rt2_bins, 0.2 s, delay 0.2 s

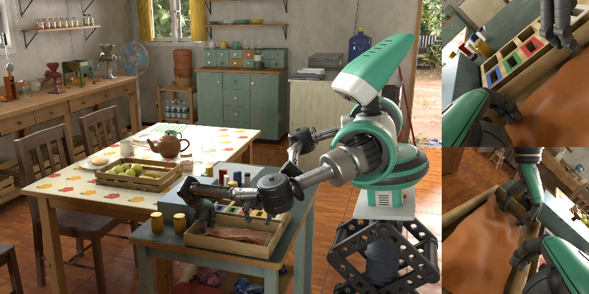R 392 169 861, 6 0 -100, 99 9 6, 46, tips 15 16 124, 24 78 125, 6 78 125, -10 40 66, -22 39 60. L 565 232 830, -1 -1 -100, -2 100 -1, 43, tips 15 -18 125, 23 -76 125, 6 -76 126, -10 -40 66, -22 -39 60. Base. Camera -79 1595 1594, 38 -88 -29, -92 -39 -2

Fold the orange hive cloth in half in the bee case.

0 128 128 128 128 128 128 131 128 128 128 128 128 128 128 128 128 128 128 128 128 128 128 128 128 128 128 128 128 142 128 126 128 128 129 128 128 129 128 128 128 128 128 128 128 128 128 128
